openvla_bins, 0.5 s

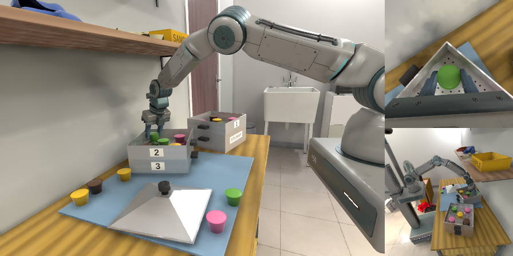R -171 27 928, -24 80 56, 77 -20 61, 47. Camera 382, -4 -96 -27

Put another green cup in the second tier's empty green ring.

129 135 130 128 128 128 146
